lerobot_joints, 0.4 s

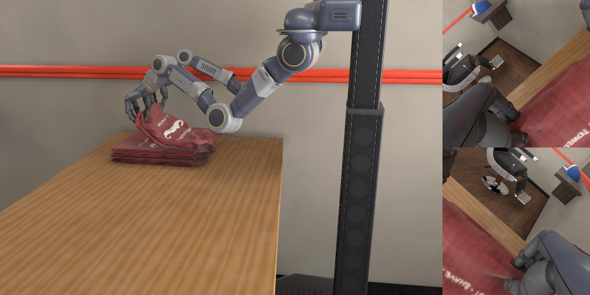R joints 6 53 -8 63 20 -76 -12, 683 -159 961, 3 8 -100, 96 29 5, 4, tips 15 28 124, 21 47 125, 3 47 125, -13 47 122, -27 49 110. L joints -7 51 -17 66 5 -76 20, 664 39 961, 5 -7 -100, -100 7 -6, 5, tips 15 -27 124, 21 -47 124, 4 -46 125, -12 -47 122, -28 -49 109. Torso joints 597. Base. Camera -41 1492 1309, 25 -93 -28, -97 -26 0
{"right_j1.pos": 5.7, "right_j2.pos": 52.5, "right_j3.pos": -8.2, "right_j4.pos": 62.7, "right_j5.pos": 19.8, "right_j6.pos": -76.4, "right_j7.pos": -12.1, "right_grip.pos": 4, "right_thumb_x.pos": 15.2, "right_thumb_y.pos": 27.9, "right_thumb_z.pos": 124.0, "right_index_x.pos": 21.3, "right_index_y.pos": 47.1, "right_index_z.pos": 124.6, "right_middle_x.pos": 2.9, "right_middle_y.pos": 46.8, "right_middle_z.pos": 125.4, "right_ring_x.pos": -12.5, "right_ring_y.pos": 46.9, "right_ring_z.pos": 121.9, "right_little_x.pos": -27.3, "right_little_y.pos": 49.2, "right_little_z.pos": 109.6, "left_j1.pos": -6.7, "left_j2.pos": 51.3, "left_j3.pos": -17.3, "left_j4.pos": 66.5, "left_j5.pos": 4.7, "left_j6.pos": -76.3, "left_j7.pos": 20.4, "left_grip.pos": 5, "left_thumb_x.pos": 14.9, "left_thumb_y.pos": -26.6, "left_thumb_z.pos": 123.9, "left_index_x.pos": 21.0, "left_index_y.pos": -46.6, "left_index_z.pos": 124.4, "left_middle_x.pos": 3.5, "left_middle_y.pos": -46.4, "left_middle_z.pos": 125.4, "left_ring_x.pos": -12.4, "left_ring_y.pos": -47.5, "left_ring_z.pos": 122.1, "left_little_x.pos": -28.1, "left_little_y.pos": -48.8, "left_little_z.pos": 108.7, "t1.pos": 596.7, "forward.pos": 0.0, "left.pos": 0.0, "turn_left.pos": 0.0}

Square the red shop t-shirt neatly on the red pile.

{"right_j1.pos": 5.3, "right_j2.pos": 53.4, "right_j3.pos": -7.9, "right_j4.pos": 59.0, "right_j5.pos": 20.4, "right_j6.pos": -72.7, "right_j7.pos": -13.5, "right_grip.pos": 0, "right_thumb_x.pos": 19.0, "right_thumb_y.pos": 64.7, "right_thumb_z.pos": 108.6, "right_index_x.pos": 18.1, "right_index_y.pos": 27.6, "right_index_z.pos": 114.8, "right_middle_x.pos": 5.3, "right_middle_y.pos": 36.9, "right_middle_z.pos": 119.7, "right_ring_x.pos": -12.5, "right_ring_y.pos": 46.8, "right_ring_z.pos": 121.9, "right_little_x.pos": -27.4, "right_little_y.pos": 49.9, "right_little_z.pos": 109.6, "left_j1.pos": -6.3, "left_j2.pos": 51.3, "left_j3.pos": -17.1, "left_j4.pos": 64.1, "left_j5.pos": 4.6, "left_j6.pos": -72.6, "left_j7.pos": 19.8, "left_grip.pos": 0, "left_thumb_x.pos": 18.7, "left_thumb_y.pos": -63.7, "left_thumb_z.pos": 108.7, "left_index_x.pos": 18.0, "left_index_y.pos": -28.5, "left_index_z.pos": 115.0, "left_middle_x.pos": 5.2, "left_middle_y.pos": -36.5, "left_middle_z.pos": 119.7, "left_ring_x.pos": -12.4, "left_ring_y.pos": -47.0, "left_ring_z.pos": 121.9, "left_little_x.pos": -28.0, "left_little_y.pos": -48.8, "left_little_z.pos": 108.8, "t1.pos": 596.8, "forward.pos": 0.0, "left.pos": -0.1, "turn_left.pos": 0.0}
